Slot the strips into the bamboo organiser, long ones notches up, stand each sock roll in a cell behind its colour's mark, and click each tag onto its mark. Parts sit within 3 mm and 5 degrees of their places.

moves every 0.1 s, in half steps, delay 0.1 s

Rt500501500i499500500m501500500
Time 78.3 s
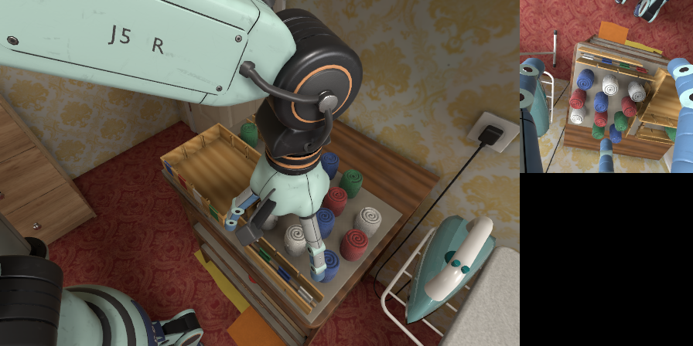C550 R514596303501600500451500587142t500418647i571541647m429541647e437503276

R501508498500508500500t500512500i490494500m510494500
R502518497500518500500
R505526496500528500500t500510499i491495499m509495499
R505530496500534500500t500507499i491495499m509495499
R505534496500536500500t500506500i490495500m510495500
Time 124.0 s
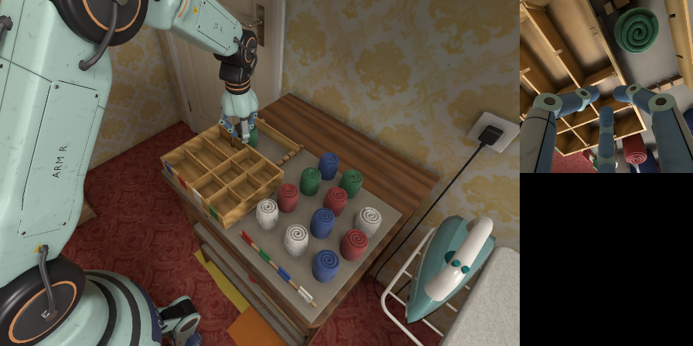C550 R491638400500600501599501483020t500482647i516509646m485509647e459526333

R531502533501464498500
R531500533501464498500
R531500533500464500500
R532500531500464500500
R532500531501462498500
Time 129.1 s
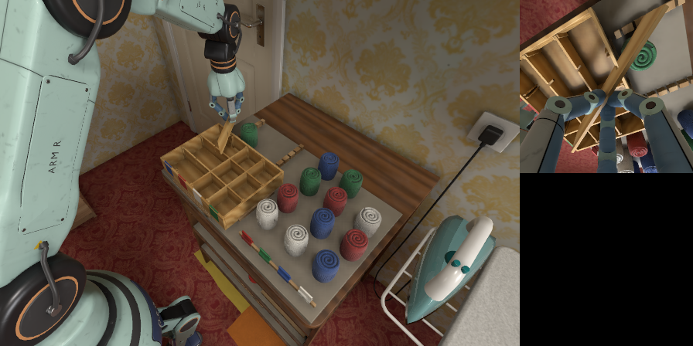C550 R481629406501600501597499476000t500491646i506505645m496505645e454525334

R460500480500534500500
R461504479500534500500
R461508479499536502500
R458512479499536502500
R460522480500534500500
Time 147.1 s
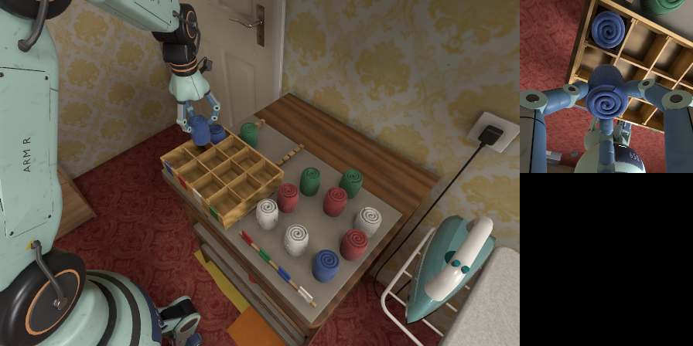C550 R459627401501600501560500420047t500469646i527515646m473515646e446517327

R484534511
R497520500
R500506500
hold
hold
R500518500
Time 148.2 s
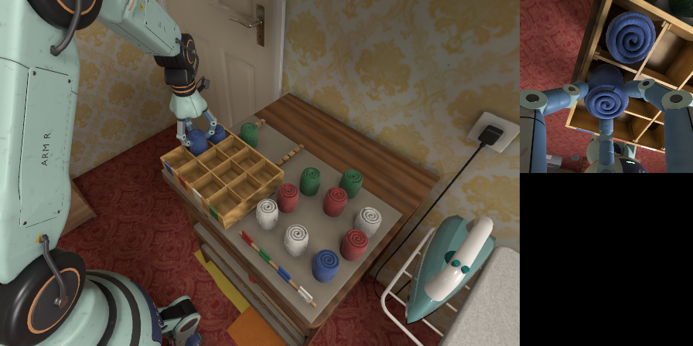C550 R456644404500600501560501420047t500469646i527515646m473515646e446525337

R500516500t500504499i495497499m505497499
R500504500t500499500i501500500m499500500
Rt500497500i502501500m497501500
Ri502501500
hold
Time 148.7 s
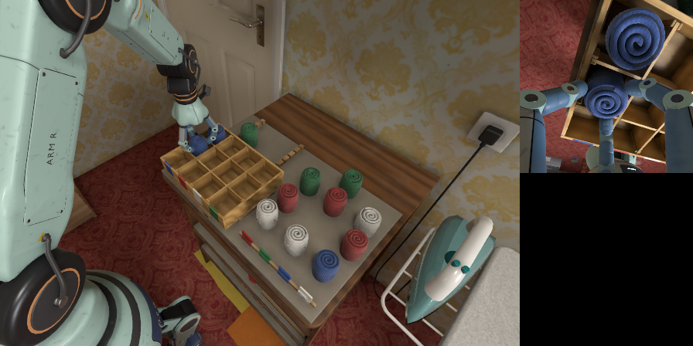C550 R456648403500600501560501420051t500467646i529516646m471516646e447526339

hold
Rt500499500i501501500m499501500
Rt500498500i502501500
Rm499501500
Ri501501500m499501500
R500498500t500497500i502502500m497502500
R500482500
R500468500i502501500
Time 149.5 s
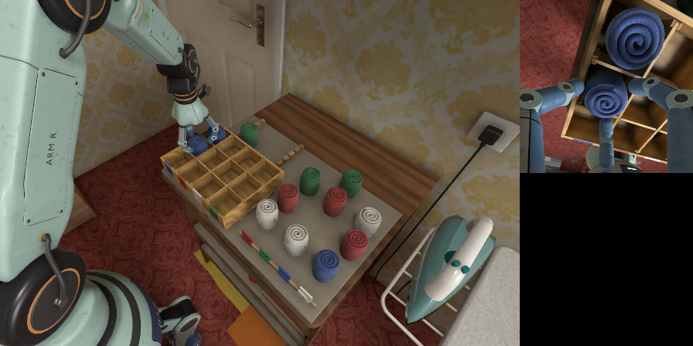C550 R456647403500600501560501420059t500462646i532519646m467519646e447526339

R504462495
R511464488
R528474469498500499500
R547484450
R561490435
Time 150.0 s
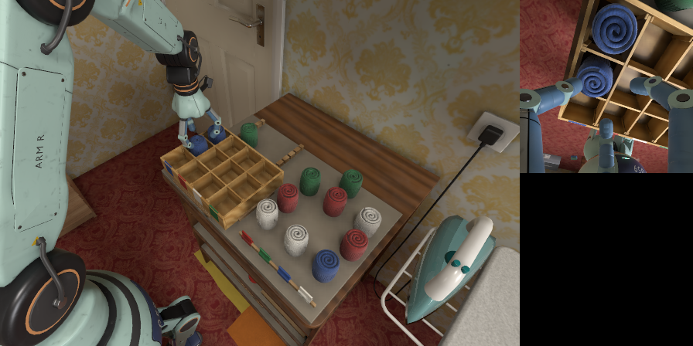C550 R461639399501600501560500420062t500461646i534519646m466519646e447522333

R568494426
R569498424
R569500424
R568500426
R569500427
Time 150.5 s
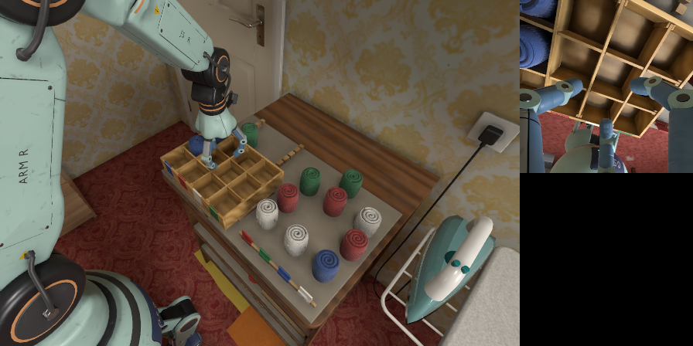C550 R478638380501600501560501420062t500461646i534519646m466519646e452516321

R568500426
R569500424
R569500424
R571500425
R571500425
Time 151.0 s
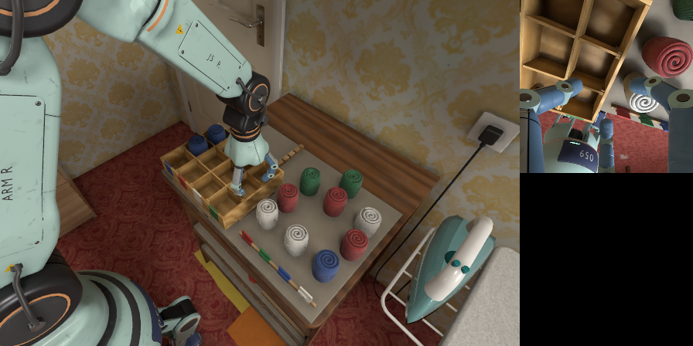C550 R499638357501600501560500420062t500461646i534519646m466519646e457514311

R571500425
R568500429
R571500425
R571500425
R569500424
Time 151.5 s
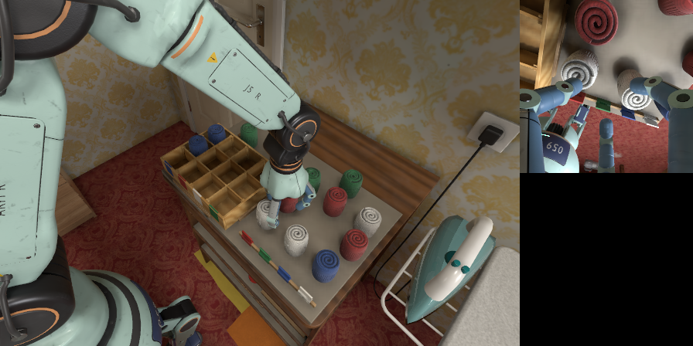C550 R518638336501600501560500420062t500461646i534519646m466519646e463514305

R567502427
R567504430
R565510433
R554514441
R535520459
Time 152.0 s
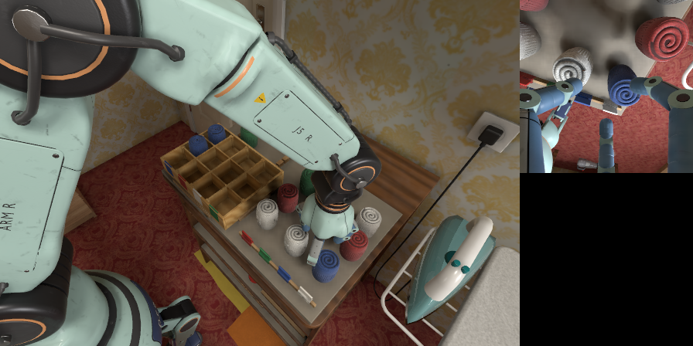C550 R536639317501600500560500420062t500461646i534519646m466519646e473518300

R521524478
R509516492500500500500
hold
hold
hold
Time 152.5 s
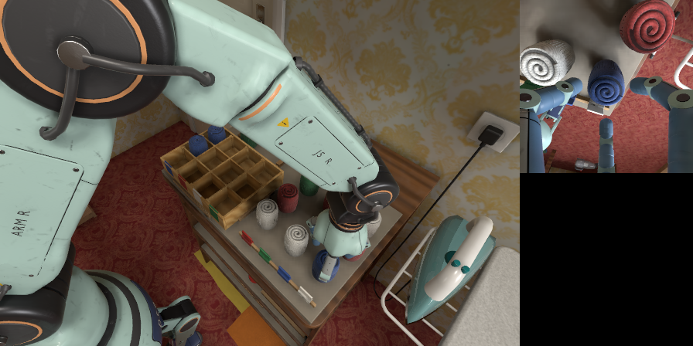C550 R540643312500600501560500420062t500461646i534519646m466519646e478521298

R500516500
R500530500t500504500i496498500m504498500
R500532500
R500524500i496498500m504498500
R499514502t500504500i496498500m504498500
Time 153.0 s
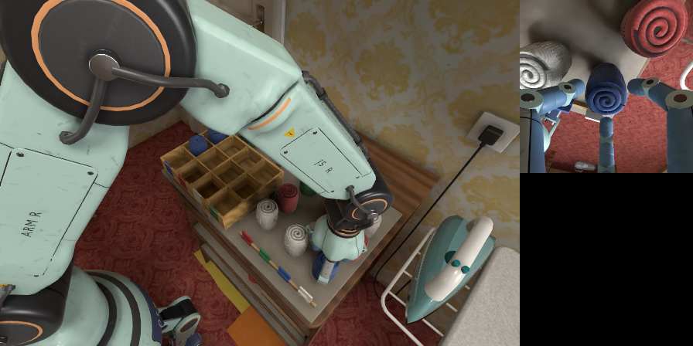C550 R540649312500600500560500420055t500464646i531518646m469518646e481523299

Ri497498500m504498500
Rt500504500
Rt500508498i488493496m511493496
R500498500t500517494i476486489m523487489
R500482500t500521491i472483485m528484485
R500460500t500519493i475486488m525486489
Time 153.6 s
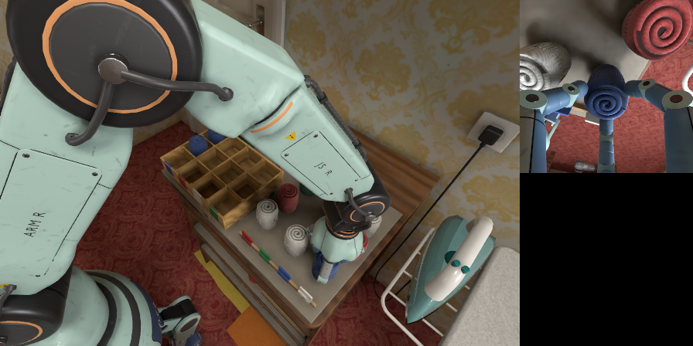C550 R540649313501600500560500420047t500468646i527516646m473515646e481524299

R495434504t500517493i477487489m522488490
R486416512t500516494i478488490m521488491
R468414526i479488490m520489491
R450426540t500515495i479488491m520489492
R435448554i480488491m519489492
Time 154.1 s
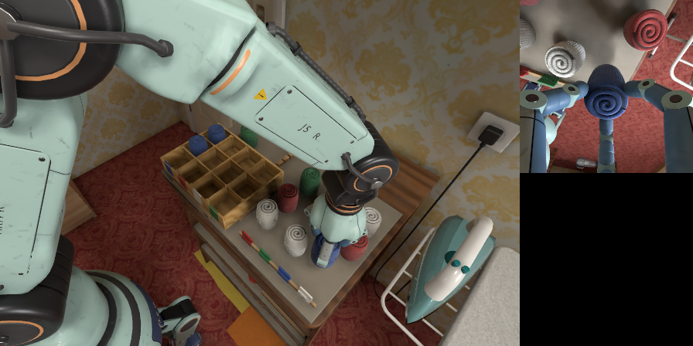C550 R537631316501600501560500420046t500468646i527516646m473515646e470515297

R423470563
R418486566t500514495m519490492
R419496565i481489492
R417500568
R417500568
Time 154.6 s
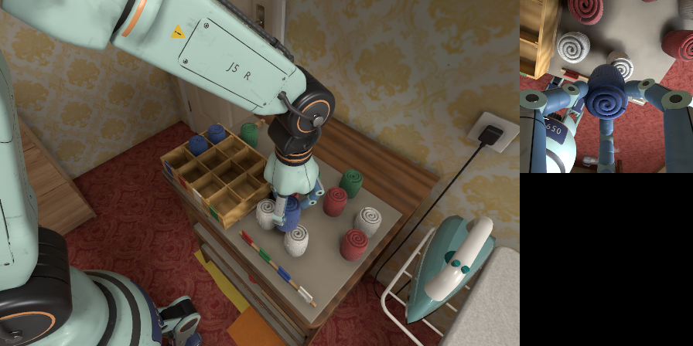C550 R516623332501600500560499420047t500468646i527515646m473515646e454509298

R420500567
R420500567
R417502568
R416502569
R418502566
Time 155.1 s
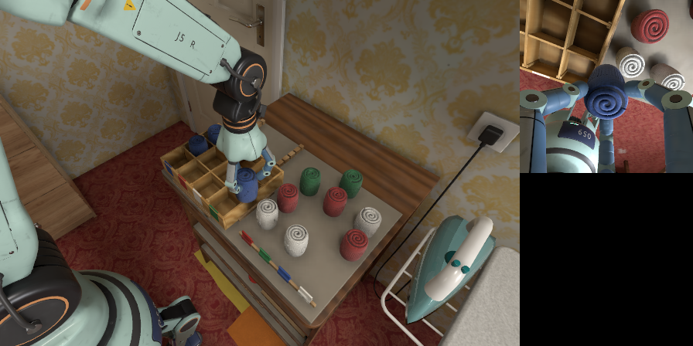C550 R493623351501600500560499420047t500468646i527516646m473515646e447507299

R419502565
R417500568
R419500569
R419502569
R420502567
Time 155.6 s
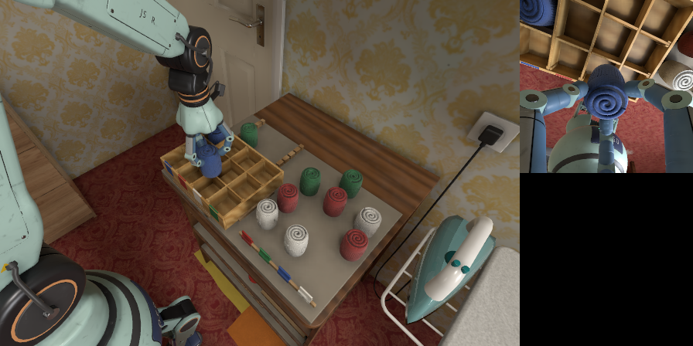C550 R470623370501600500560500420047t500468646i527516646m473515646e444508305

R420506567
R425512564
R431526559
R444538548
R463542533500500500500
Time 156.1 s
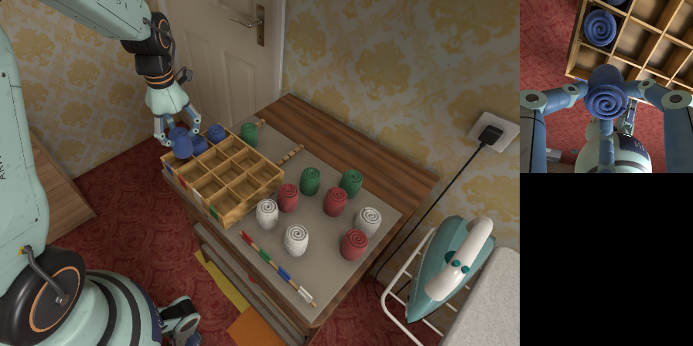C550 R449626387501600501560500420047t500468646i527516646m473515646e441511317

R485538514
R495522504502500501500
hold
hold
hold
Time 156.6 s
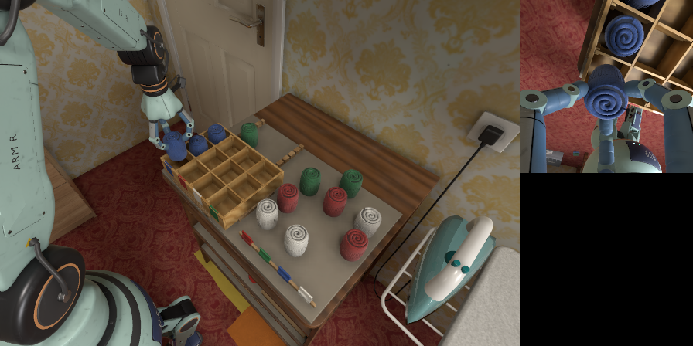C550 R444633391501600501560500420047t500468646i527516646m473515646e440515324

R502520501
R500540500
R500552500
R500554500
R500546500
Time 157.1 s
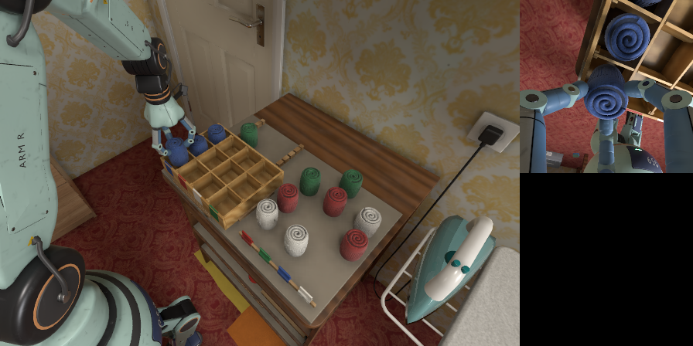C550 R444641392501600501560500420047t500468646i527516646m473515646e441517329

R500532500t500511496i486491494m514492495
R500516500t500504499i495497499m505497499
Rt500499500i501501500m499501500
Rt500497500i502502500m497502500
Ri502501500
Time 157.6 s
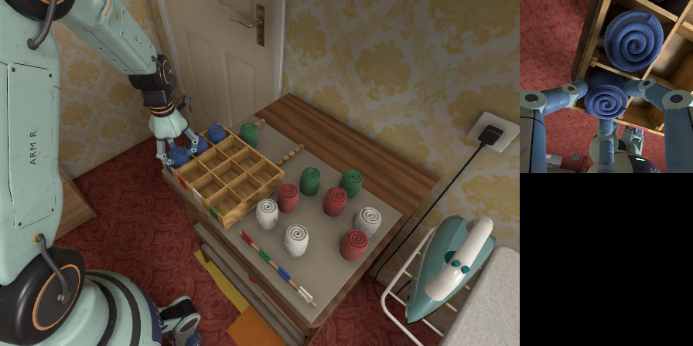C550 R444648392501600501560500420049t500467646i528516646m472516646e442521333

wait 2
Ri501501500m499500500
Rt500499500i502501500m499501500
Rm498501500
Rt500499501
R500498500t500497501i503501501m497502501
R500482500i502501500
R500466500
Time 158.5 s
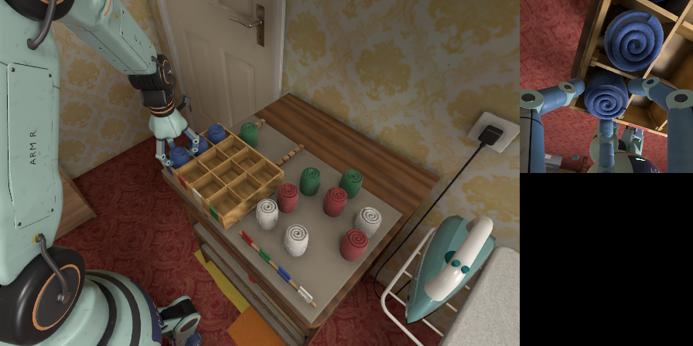C550 R444648392501600501560500420058t500463647i532518646m468519646e442520333

R508460496
R519464492
R547472480500498500500
R574484468500496500500
R590492462500496500500
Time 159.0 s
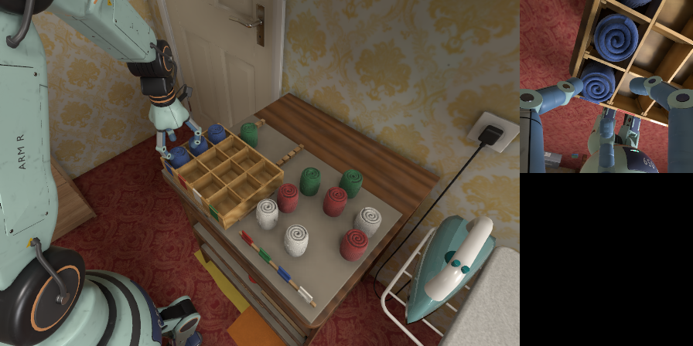C550 R449639389501600501561500421061t500461647i533519646m466520647e443516326

R597496460498496499500
R599498457498496499500
R595500459500496500500
R598500458
R598500458498496499500
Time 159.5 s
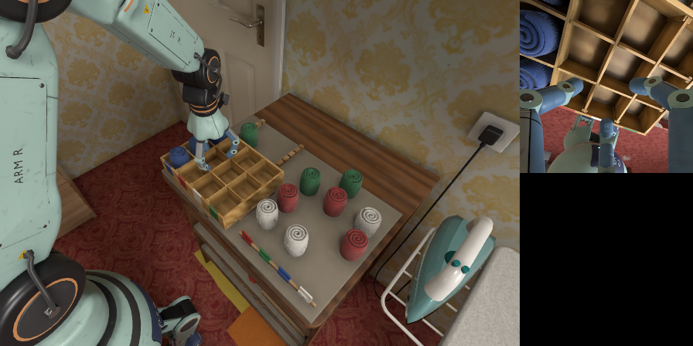C550 R476638378500600501564501423061t500461647i533519646m466520647e451515319

R598500458
R597500460500496497500
R597502460500496497500
R594504460498496499500
R591510461498496499500
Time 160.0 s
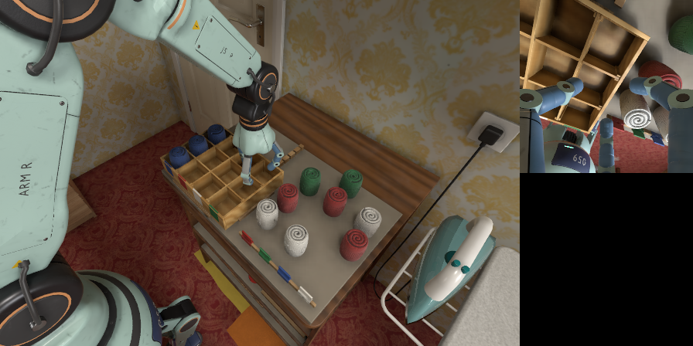C550 R503638366500600501566501425061t500461647i533519646m466520647e461517316

R581514465
R555522476
R528524489500498497500
R511516496
hold
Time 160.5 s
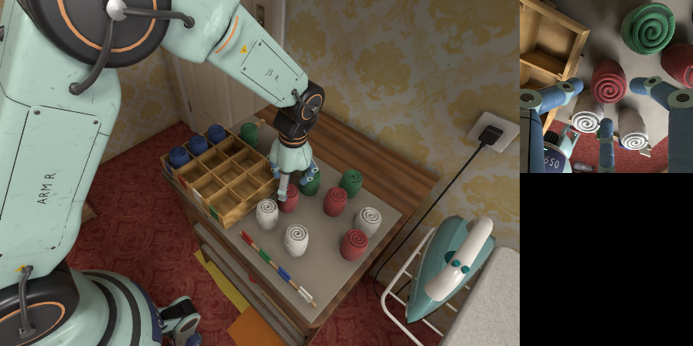C550 R521642359500600500568500427061t500461647i533519646m466520647e471522316

R500500500500500500500
hold
hold
R499516502
R499530502t500505500i496498500m505497500
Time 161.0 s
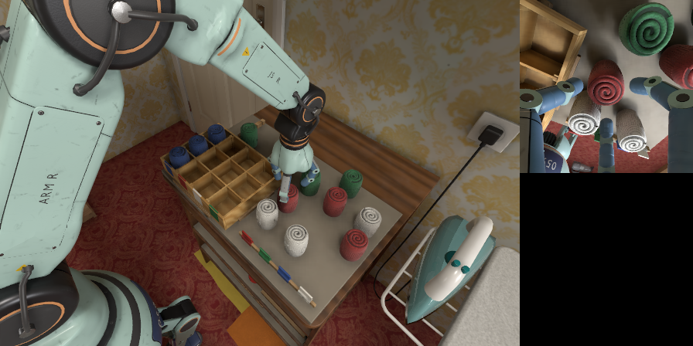C550 R521643359501600500568500427061t500461647i533519646m466520647e471523316

R500532500
R500524500t500505500i496498500m505497500
R500514500t500504500i496498500m504498500
R500504500t500504499i496498499m505497498
Rt500510497i488493496m514492495
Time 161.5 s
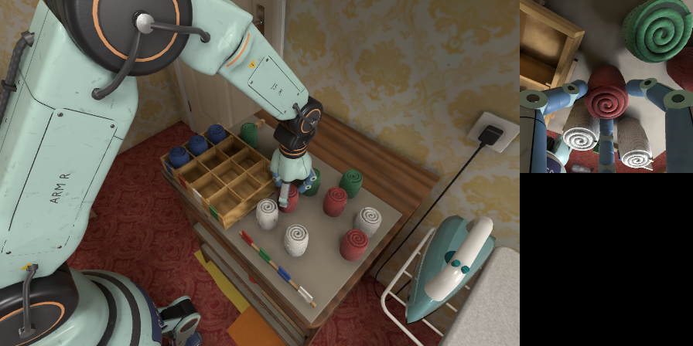C550 R521650359501600500568500427050t500468647i529517646m471517647e474526319

Rt500516494i480489492m521487491
R500498500i482490493m520488492
R500484500t500514495i483491493m518489492
R499464502t500512496i485491494m517490493
R496438505500502500500i485492495m516491494
R492420511500504500500i486492495
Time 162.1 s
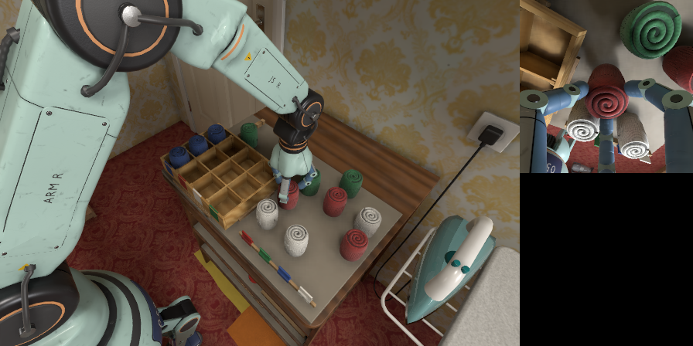C550 R521644359501600500568500427047t500469646i528515646m473516646e472524317

R478416526500508500500t500511496i486493495m515491494
R462422541500514500500
R448444556499520502500
R440464567499522502500
R437484571500524500500
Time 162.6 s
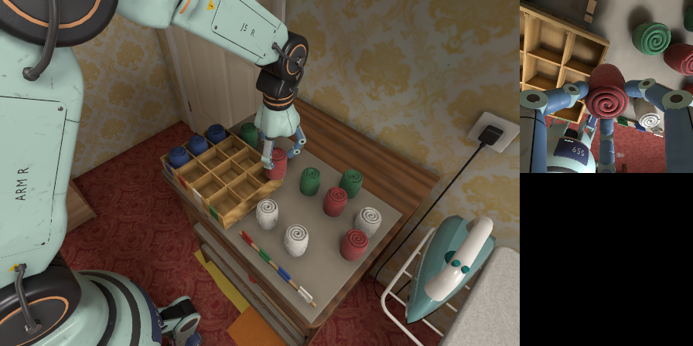C550 R511625370501600500558499419047t500469646i528516646m473516646e462517314

R435496574502526501500
R432500574502524501500
R432502574502524501500
R435506571502524501500
R439512569500524500500t500512496i485492494m515490494
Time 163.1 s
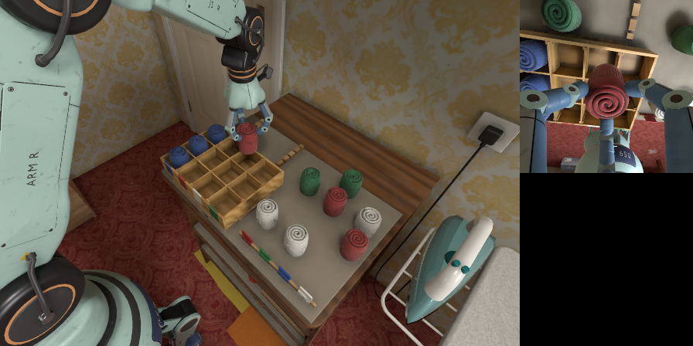C550 R493624390501600500537500407047t500469646i528516646m473516646e456518322

R445526561500522500500
R456538549502516501500
R472540531502510501500
R488534513
R498520503
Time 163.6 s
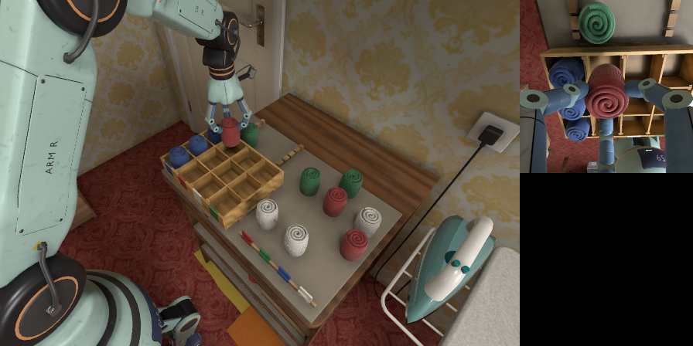C550 R481632403501600500523500403047t500469646i527516646m472516646e454524333

hold
hold
hold
R498518499
R498540499
R500554500
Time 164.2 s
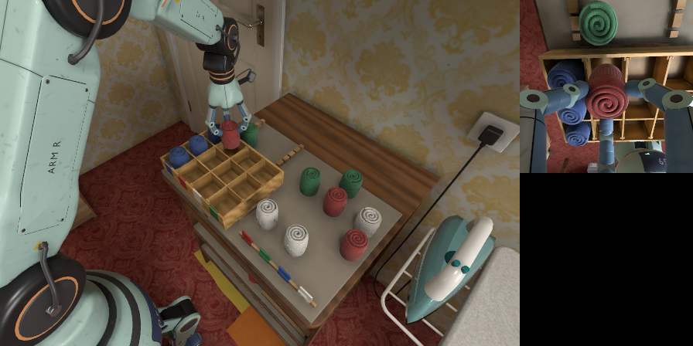C550 R481635403501600501523500403047t500469646i527516646m472516646e455525334

R500554500
R500544500
R501532498t500509498i489494496m512493496
R501516498t500503499i496498499m504497499
Rt500499500i501501500m499501500
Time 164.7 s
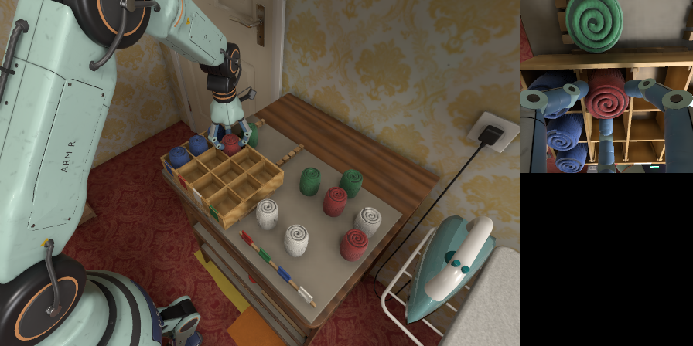C550 R481648403501600500523500403047t500469646i528516646m472516646e457531339

Rt500497500i503502500m497502500
Rt500497500
hold
Rm499501500
Rt500499500i501501500m499501500
Rt500499500
Rm499500500
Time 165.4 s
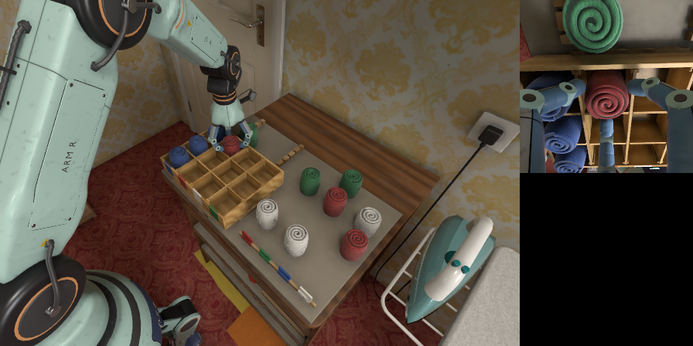C550 R481648403501600501523500403057t500464646i531518646m469518646e457531339

Rt500499500
R500496500t500497500i502501500m498501500
R500482500
R500464500
R506460495
R520466487
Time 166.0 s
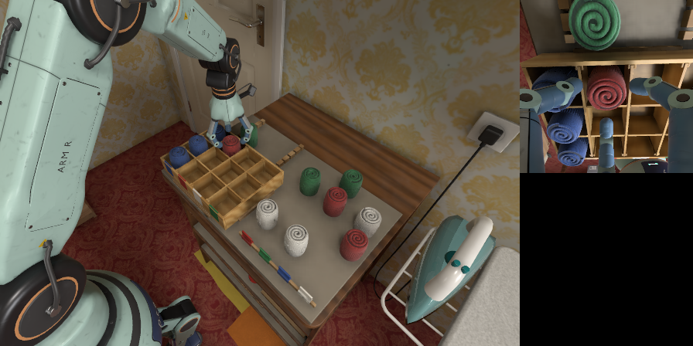C550 R481643403501600501523501403061t500461646i533519646m467519646e456529338

R544474471
R568484456
R582490447
R589496441
R590498440
